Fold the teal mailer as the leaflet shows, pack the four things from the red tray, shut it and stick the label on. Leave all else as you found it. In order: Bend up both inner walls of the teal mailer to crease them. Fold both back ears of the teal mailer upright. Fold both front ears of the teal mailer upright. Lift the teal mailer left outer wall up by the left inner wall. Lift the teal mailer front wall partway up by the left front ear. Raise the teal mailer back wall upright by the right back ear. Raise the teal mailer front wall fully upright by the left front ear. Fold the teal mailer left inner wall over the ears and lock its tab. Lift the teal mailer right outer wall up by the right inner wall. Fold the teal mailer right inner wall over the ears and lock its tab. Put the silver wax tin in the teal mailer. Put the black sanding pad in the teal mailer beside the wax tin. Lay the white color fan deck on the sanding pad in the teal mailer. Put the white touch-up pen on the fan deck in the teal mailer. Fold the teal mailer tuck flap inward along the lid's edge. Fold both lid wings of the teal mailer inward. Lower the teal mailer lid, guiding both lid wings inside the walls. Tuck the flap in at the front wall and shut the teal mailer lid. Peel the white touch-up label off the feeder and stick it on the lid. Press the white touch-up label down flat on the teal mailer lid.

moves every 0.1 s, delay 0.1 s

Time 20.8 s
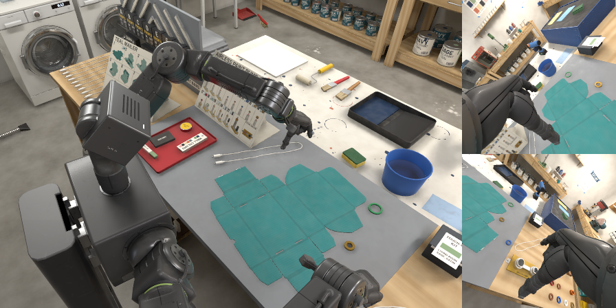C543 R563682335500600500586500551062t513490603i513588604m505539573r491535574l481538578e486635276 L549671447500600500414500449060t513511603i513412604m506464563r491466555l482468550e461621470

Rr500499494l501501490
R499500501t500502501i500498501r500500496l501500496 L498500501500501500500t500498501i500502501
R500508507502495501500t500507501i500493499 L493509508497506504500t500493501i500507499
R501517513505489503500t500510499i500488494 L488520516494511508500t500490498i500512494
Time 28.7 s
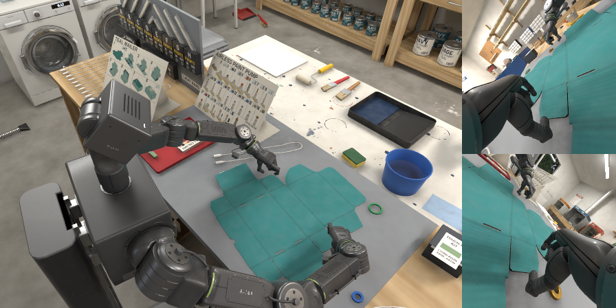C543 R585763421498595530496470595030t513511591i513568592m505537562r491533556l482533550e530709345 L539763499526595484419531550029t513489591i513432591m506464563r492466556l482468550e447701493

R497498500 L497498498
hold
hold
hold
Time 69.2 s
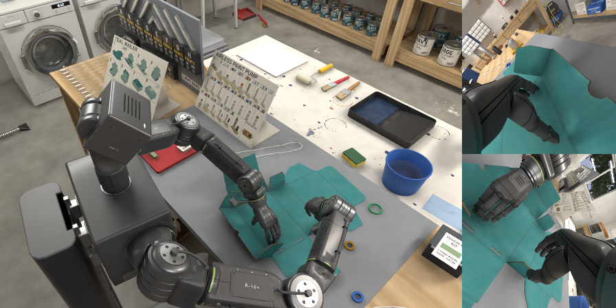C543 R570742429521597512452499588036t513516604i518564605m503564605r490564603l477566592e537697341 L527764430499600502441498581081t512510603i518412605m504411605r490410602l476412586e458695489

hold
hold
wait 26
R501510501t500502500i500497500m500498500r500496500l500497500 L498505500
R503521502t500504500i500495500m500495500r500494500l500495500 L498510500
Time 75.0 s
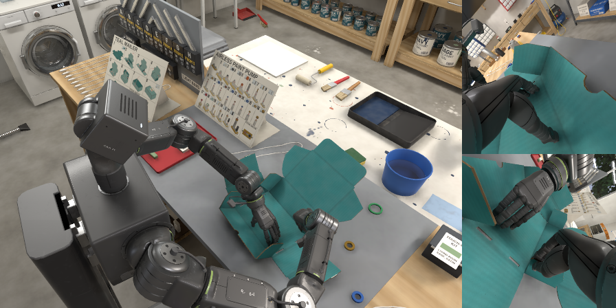C543 R559755427522597512451500587000t509531604i517540605m504541603r490541602l477541592e533703335 L527766430502600499441502581081t512509603i517414605m503411605r490410602l476412586e457697489

R483521495 Lt501498501
R487521495 L500512500m496495501
R492517495t510532481i498479488m501496498l499498499 L500510500
R494514496 L500506500
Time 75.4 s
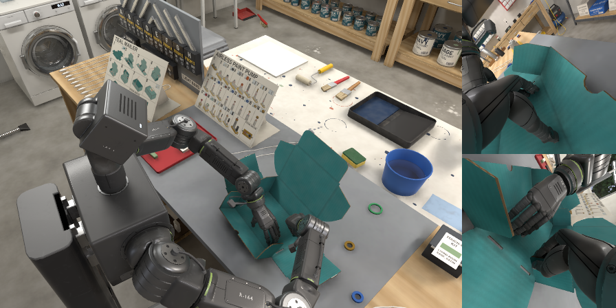C543 R555760426522597512452500587000t511533603i517543606m503542604r490541601l477540592e532705334 L527766430502600499441502581081t512509603i517414605m503411605r490410602l476412586e457697489

L500500500t502498500
R498506498500500501500 L500495500m496495501
Rt508531482i497477487m500495498r500497499l499499500 L500494499t501500500
Lt499503500m498500501
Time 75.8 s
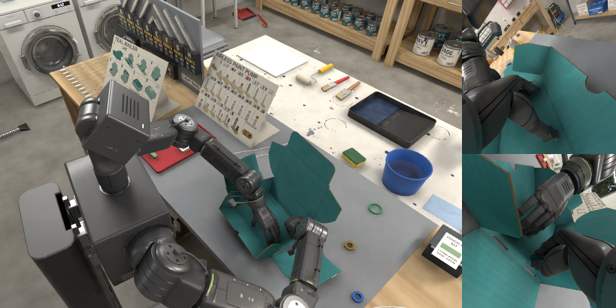C543 R554762425521597512452499588000t513533603i518543606m504542604r490541601l477540591e531706333 L527766430500600500441500581081t514507603i517414605m500406606r490410602l476412586e457697489

Lm502503500
Lt499503500m502504500
L499499500m503504499
Rt507530483i497476487r501496498
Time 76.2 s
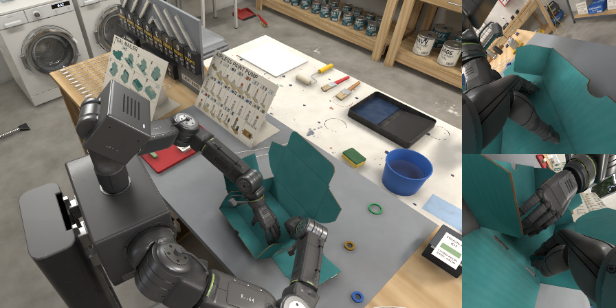C543 R554762425521597513452499587000t513533603i518543606m503542604r489541602l477540592e531706333 L527764430499600501441498581081t513511603i517413605m502409606r490410602l476412586e458696489

hold
L498492502t500490501i500505500m501506500r500505500l500504502
L495477506t500488501i500510500m500511500r500511500l501508504
L493464510t500488501i500510500m500512500r500512500l500508504
L491455512t500488500m500512500r500511500l500505503e491475517
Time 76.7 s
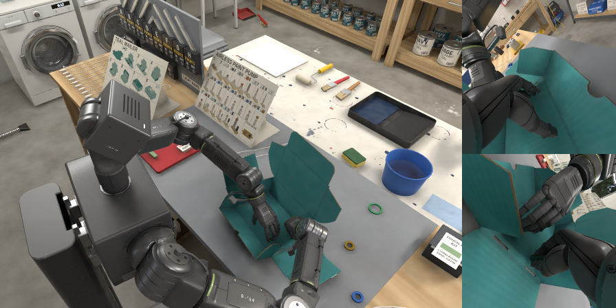C543 R554762425521597513451499587000t513533603i518543606m503542604r489541602l477540592e531706333 L527761431499600501441498581069t513501604i517422607m503418605r490418602l477417588e457694490

L490453514t500487500i500507499m500512500r500512500l500507503e490473517
Rt506530483i497475486l501498499 L489453516500501500500t500488500i500510500m500512500r500512500l500510502
L485458520501501499500t500495500i500510500m500505500r500506500l500512501
L480466526502502497500t500497500i500505500m500505500r500505500l500505500
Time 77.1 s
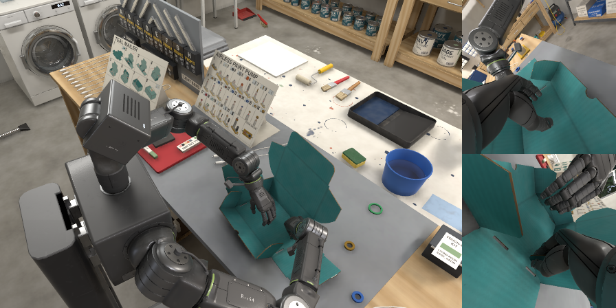C543 R554762425521597513452499587000t513533603i518543606m503542604r489541602l477540591e531706333 L524746436500600502441499581042t513487605i517432606m503433605r490432602l477428592e453686496

L474477531503502495500t500498500m500501500l500504500
L470488535504502493500t501486498i500506499m500505499
L467496537504502492500t500499500i500502500m500501500
L467501538504502492500t500488498i500508499m500505499
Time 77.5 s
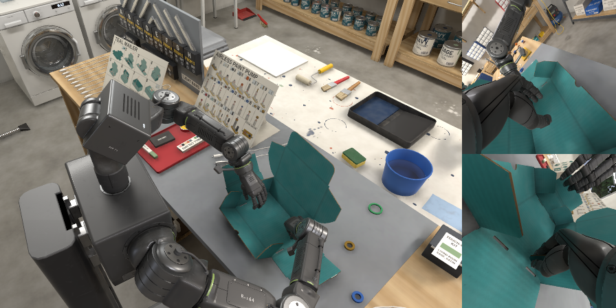C543 R554762425521597513451499587000t513533603i518543606m503542604r489541601l477540591e531706333 L516739446506600505443499582030t513480604i517438605m503436605r490436602l477434592e442681503

Rm501496498r501497499l500499500 L466503538504503492500t499506500i500498500m500499500e450494515
L466503538505503492500m500499500
L472502531504502493500t500508501
L482501519503501496500
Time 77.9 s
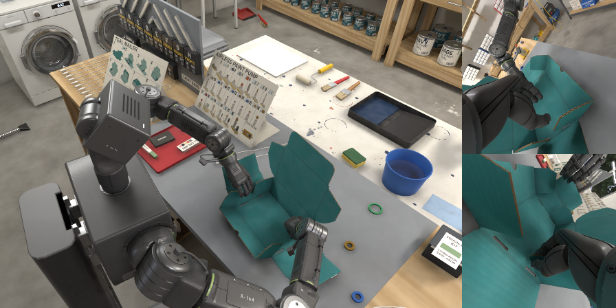C543 R554762425521597513452499587000t513533603i518543606m504542604r490541602l477540592e531706333 L505739459516598509445501584033t513483604i517438605m503437605r490436602l477434592e426679508

hold
hold
hold
Rt505529484i497474485m500496499l501498499 L500500499500500500500
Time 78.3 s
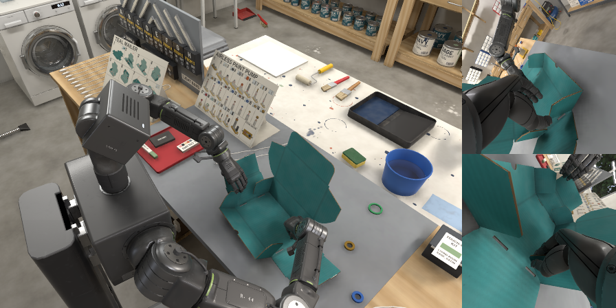C543 R554762425521597513452499587000t513533603i518543606m504542604r490541602l477540592e531706333 L502739462518598511446501584036t513485604i517437605m503436605r490436602l477434592e419679509

hold
L500502499t500497500i500502500m500502500r500503500l500502500
L502511501t500494500i500504500m500504500r500505500l500504500
L505521502m500504500r500505500
L507530503t500495500i500504500m500504500r500505500l500504500
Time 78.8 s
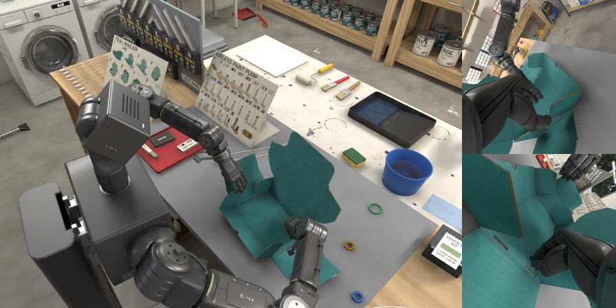C543 R554762425521597512452499587000t513533603i518543606m504542605r490541602l477539591e531706333 L503740463518598511446501584032t513483604i517438605m503438605r490438602l477436592e419679509

L507532503t500496500i500504500m500504500r500505500l500504500
L506523501t500496500i500504500m500504500r500505500l500504500
L503513500t500496500i500504500m500504500r500506500l500505500
L501504499t500496500i500504500m500504500r500506500l500505500
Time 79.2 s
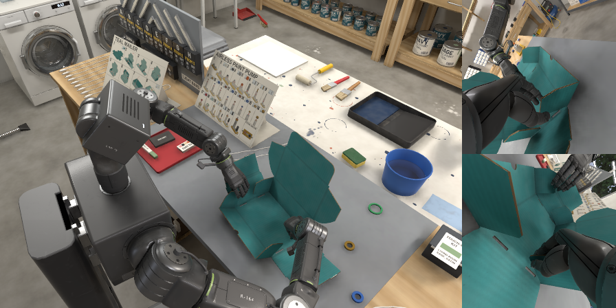C543 R554762425521597512452499587000t513533603i518543606m504542605r490541602l477539591e531706333 L505750464518598511446501584022t513477605i517443605m503443605r490444602l477441592e422683508

Lt499496500i500504500m500504500r500506500l500506500
Lt499496500i500504500m500504500r500506500l500506500
Lt500496500i500504500m500504500r500506500l500506500
Lt500495500i500504500m500504500r500506500l500506500
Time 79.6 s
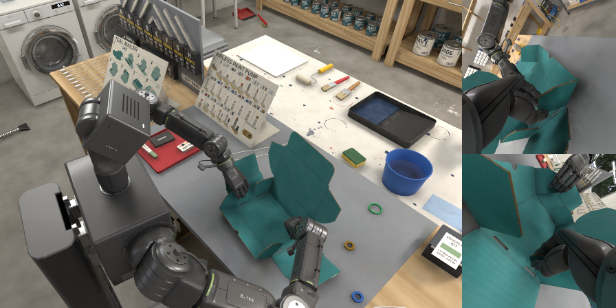C543 R554762425521597512452499587000t513533603i518543606m504542605r490541602l477539591e531706333 L505751464518598511446501584011t512472605i517449605m503448605r490453603l477448592e422684508

Lt500495500i500504500m500504500l500506500
Lt500495500i500504500m500505500l500505500
Lt500495500i500504500m500505500
Ri497473484m500496498r500498499l501499500 Lt500497500i500505500m500505500
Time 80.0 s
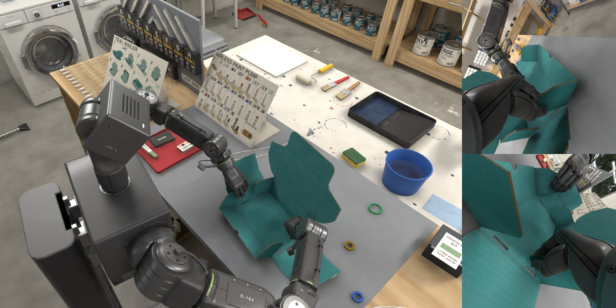C543 R554762425521597512452499587000t513533603i518543606m504542605r490541602l477539591e531706333 L505751464518598511446501584002t513467605i517453605m503453605r490457603l477455592e422684508

Lt501493498i500503499m500501499r500502500l500502500
Lt502479490i500509495m500504497
L500501500t505467481i499515492m501507495
L502502501499501501500t505466478i499518490m501510494
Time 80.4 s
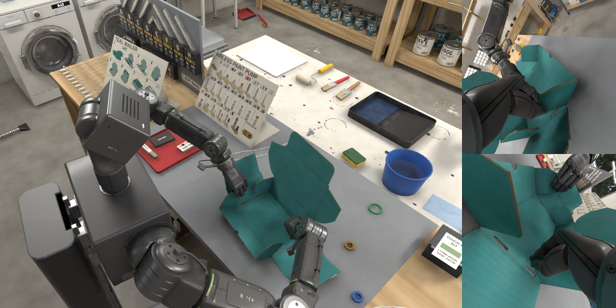C543 R554762425521597513452499587000t513533603i518543606m503542605r490541602l477539592e531706333 L505751464518598511446501584000t513465605i517454605m503454605r490459603l477457592e422684508

L506505503499501502500t504468480i498519490m501512494
L511507506498500504500t504469481
L515509508497500506500
L519512508496500507500
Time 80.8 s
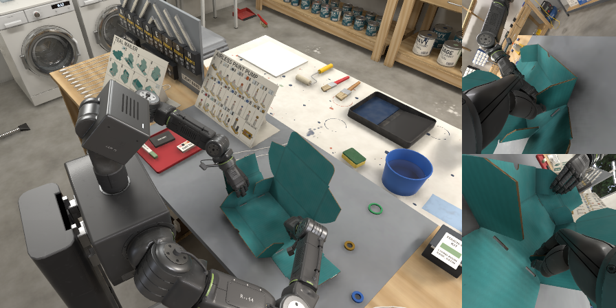C543 R554762425521597513452499587000t513533603i518543606m503542605r490541602l477539592e531706333 L507752465517598510446501584000t512463604i517454605m503453605r490459603l477457592e424684507

L521515506496500508500
L521518504496500507500
L519520502496500507500
L515519502497500506500
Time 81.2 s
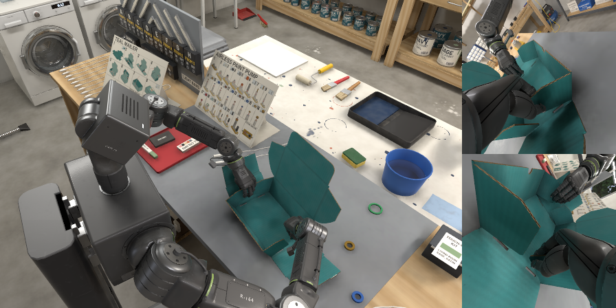C543 R554762425521597513452499587000t513533603i518543606m503542605r490541602l477539592e531707333 L513755467508600505446500584000t512463604i517454605m503453606r490459603l477457592e432687505

R500503498500500500500 L511518503497500506500m501514492
R502507494501498498500 L508515503e515507492
R504510489502497494500 L505512502499499503500
R505511488505497489500
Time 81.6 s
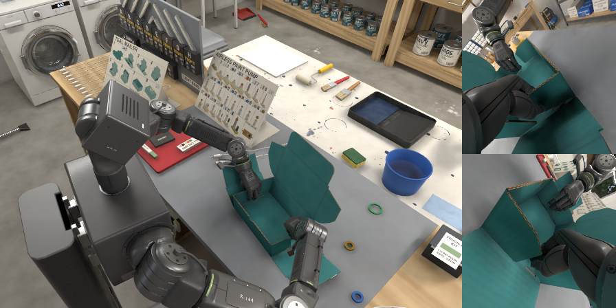C543 R554762425522597513451499587000t513533603i518543606m503542605r490541602l477539592e531707333 L517761468501600500446500584000t511463604i517455604m500453606r490459603l477457592e438691502

R504509489508499484500 L502505500
R502507492511500481500 L501503500500500500500
R500505495512500480500
R498504498512500480500 Lt508470481i500518491m504515491
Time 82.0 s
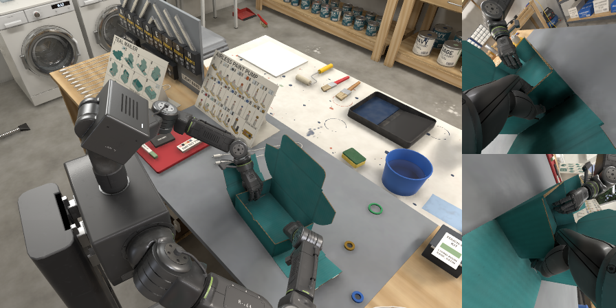C543 R555764422536591521449501586000t512532603i518541605m503543605r489542602l477541593e529708326 L518762468500600500446500584000t511463604i517455604m500453606r490459603l477457592e440692501

R497503500511500482500t506529484m500496498r501495498l503495498
R496504503509501486500 L499502499
R495506506506500491500
R493509508
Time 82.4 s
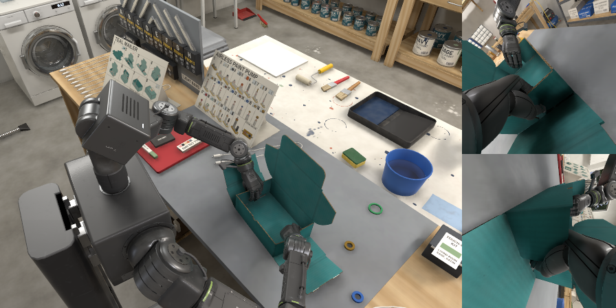C543 R555764423552580531449501586000t513532604i518541605m503543605r489542603l476541592e526710321 L518762468500600499446501584000t512463603i517455604m503453606r490459603l477457592e440692501

R493511508503500496500t505532481i498481489m501493495r501495498l501498499
R495511505
hold
hold
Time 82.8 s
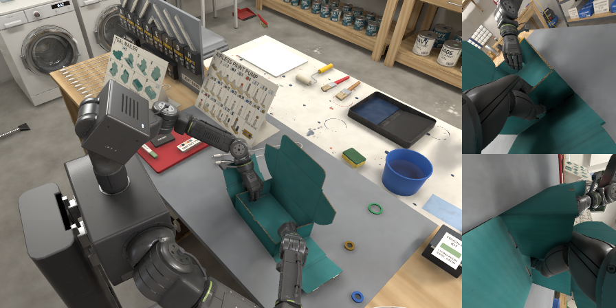C543 R554764425554578532449500586000t513533603i517543606m503542604r490540602l477539592e525712323 L518762468500600500446500584000t512464603i517455604m503453606r490459603l477457592e440692501

hold
L499501500t505476488i500513495m501511494
L499500500t502491497i500505498m500504498
L499499500t500501500i500499500m500499500r500499500l500499500
L499498500t500501500m500499500r500498500l500498500
Lt500501500i500498500m500498500r500497500l500497500
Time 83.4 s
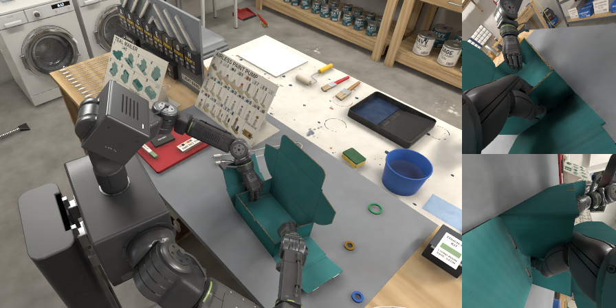C543 R554764425554578532449500586000t513533603i517543606m503542604r490540602l477539592e525712323 L518762468500600500446500584000t511465604i517454605m503452606r490459603l477457592e440692501

L500493500t500502500i500498500m500498500r500497500l500497500
L500475501500499499500t501506500i500494500m500495500r500493500l500495500
L501454502498497499500t501513500i500488500m500490499r500487500l500487500
L501438504496494497500t501517500i500484500m500486499r500484500l499484500e486472513
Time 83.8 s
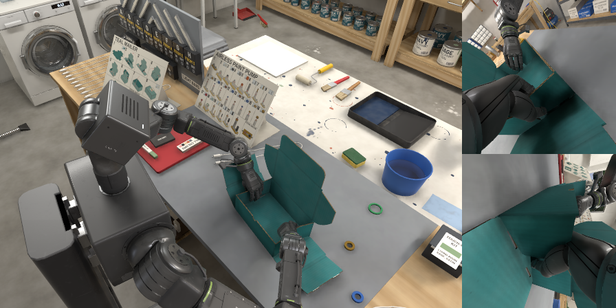C543 R554764425554578532449500586000t513533603i517543606m503542604r490540602l477539592e525712323 L518760468500600500446500584006t511468604i517451605m503449606r490455602l477454592e439691502

L502431506494490496500t501519500i501482500m501485499r500482500l500481500
L500430509492488494500t500519500i501481500m501483500r500481500l500480499
L497433513490486492500t500516500i501485500m500485500r500486500l500485498
L486447522489486488500i500492500m500490500r500487499l501492498
